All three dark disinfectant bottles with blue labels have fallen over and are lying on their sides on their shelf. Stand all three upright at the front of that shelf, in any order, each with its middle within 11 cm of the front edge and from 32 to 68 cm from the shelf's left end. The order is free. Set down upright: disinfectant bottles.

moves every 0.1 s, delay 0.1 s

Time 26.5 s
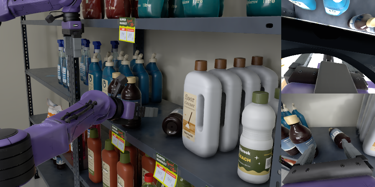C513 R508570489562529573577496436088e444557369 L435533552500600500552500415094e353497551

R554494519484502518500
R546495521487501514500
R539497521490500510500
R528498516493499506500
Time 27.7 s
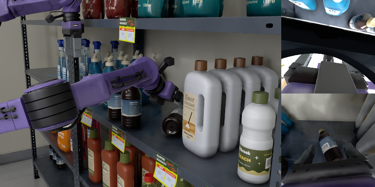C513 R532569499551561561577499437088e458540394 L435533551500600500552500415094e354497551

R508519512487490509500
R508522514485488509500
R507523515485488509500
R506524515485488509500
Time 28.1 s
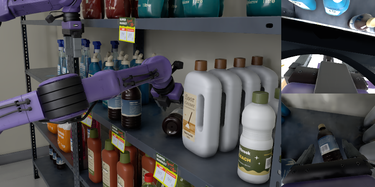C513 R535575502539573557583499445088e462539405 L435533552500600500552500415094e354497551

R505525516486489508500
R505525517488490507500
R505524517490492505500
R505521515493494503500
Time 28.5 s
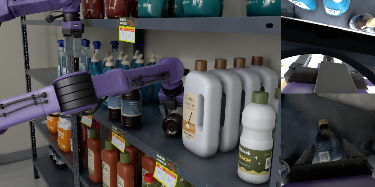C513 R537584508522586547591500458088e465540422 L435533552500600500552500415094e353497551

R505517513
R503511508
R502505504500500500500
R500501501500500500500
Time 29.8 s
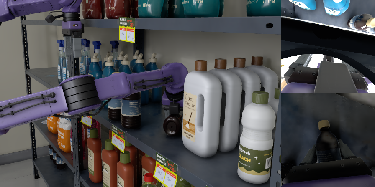C513 R538590513518588543593500462064e465545434 L435533552500600500552500415094e354497551

R500500500500500500490
R500498500501500500490
R498490499504502498490
R497480498509503496500
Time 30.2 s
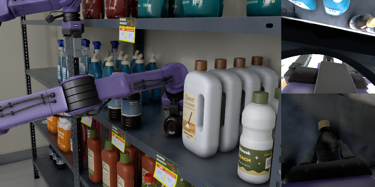C513 R538590513518588544593500462063e465545434 L435533552500600500552500415094e354497551

R494474496514505494500
R491472494517506492500
R488474493519507491500
R488476493519508490500
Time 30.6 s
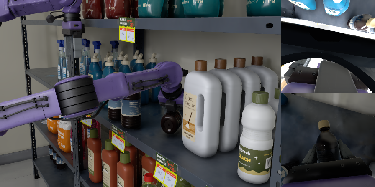C513 R537583512528578556590499456063e465542421 L436533552500600500552500415094e354497551

R488479492519508490500
R488480492519508490500
R488480491519508489500
R488480491518508489500
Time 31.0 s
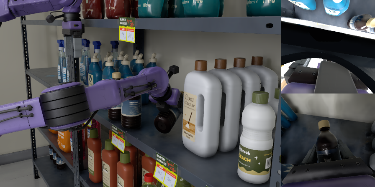C513 R534577509541562567586499448063e463543404 L436533552500600500552500415094e354497551

R487481491518509488500
R486480491517509488500
R486481491517509487500
R486481490517510487500
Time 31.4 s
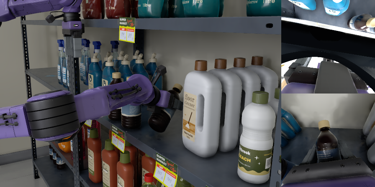C513 R530571506556540572579499439063e459545393 L436533552500600500552500415094e354497551

R487483489517510486500
R488484488517510485500
R488485488516509484500
R487486488516509483500
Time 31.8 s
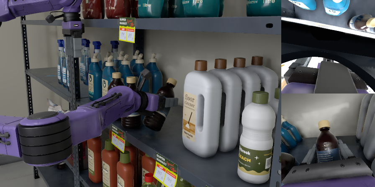C513 R525565502570513570571500429063e457554385 L436533552500600500552500415094e354497551

R486488488515508483500
R486490488515508483500
R485492488514508482500
R484493488514508482500
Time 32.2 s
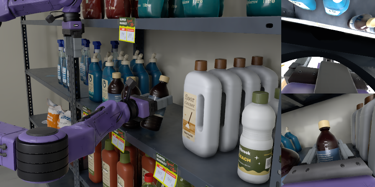C513 R521561498577487562563500422063e456561383 L436533552500600500552500415094e354497551

R484495488513508482500
R485496488512507484500
R486498489510506486500
R488499490508505488500
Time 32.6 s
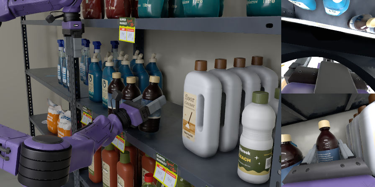C513 R516560493577463552556500417063e457565384 L436533552500600500552500415094e354497551

R492500494504504492500
hold
R499499500500501498500
hold
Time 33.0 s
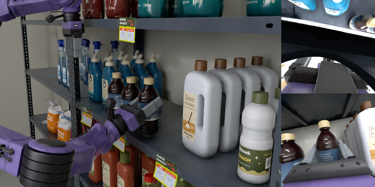C513 R513560491575454546553500415063e457568385 L436533552500600500552500415094e354497551

hold
hold
R499502500
R499505500
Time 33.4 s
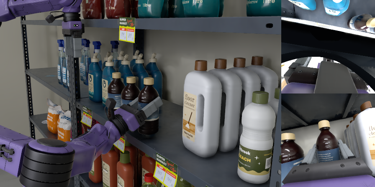C513 R513560491575453547553500415063e457568385 L436533552500600500552500415094e354497551

R499507500
R499507500
R499506500
R499505500
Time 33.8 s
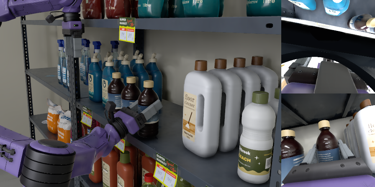C513 R513563491575453547553500415063e457568385 L436533552500600500552500415094e354497551

hold
hold
hold
hold
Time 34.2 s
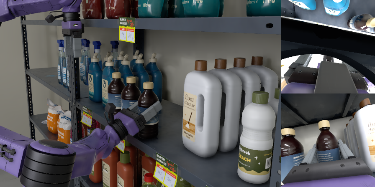C513 R513564491575453546553500415063e457569386 L435533551500600500552500415094e354497551

R500499500
hold
hold
hold
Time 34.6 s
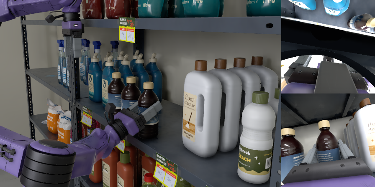C513 R513564491575453546553500415063e457569385 L435533552500600500552500415094e354497551

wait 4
R500500500500500500531
hold
hold
hold
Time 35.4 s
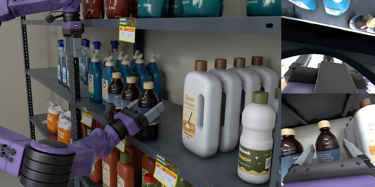C513 R513564491575453546553500415094e457569385 L435533552500600500552500415094e354497551

hold
hold
R496500498
R485500492
R472501484
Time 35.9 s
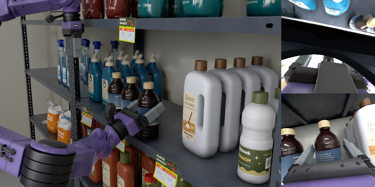C513 R513564491575453546553500415094e457569385 L435533552500600500552500415094e354497551

R462501477
R457500473
R457500474
R461500476
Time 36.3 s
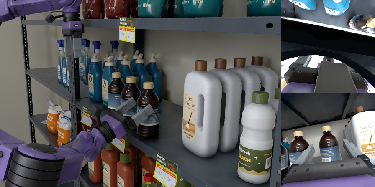C513 R502564484575453547553500415094e452568378 L435533552500600500552500415094e354497551

R467499480
R474499484
R484499490
hold
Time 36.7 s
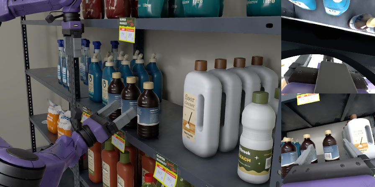C513 R490564477575453547553500415094e446567371 L435533552500600500552500415094e354497551

R498500499
hold
hold
hold
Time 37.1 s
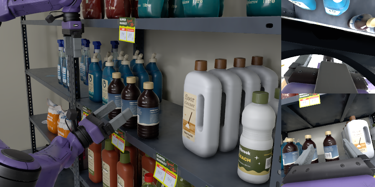C513 R488564476575453546553500415094e445567370 L435533552500600500552500415094e354497551

hold
hold
hold
hold
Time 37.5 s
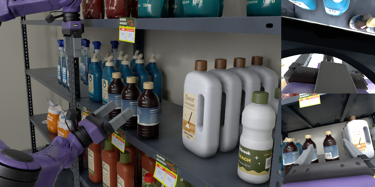C513 R488564476575453546553500415094e445567370 L435533552500600500552500415094e354497551

hold
hold
hold
hold
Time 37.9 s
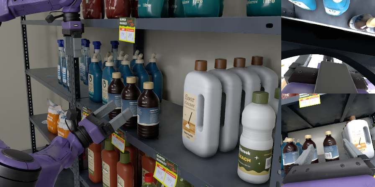C513 R488564476575453546553500415094e445567370 L435533552500600500552500415094e354497551

done
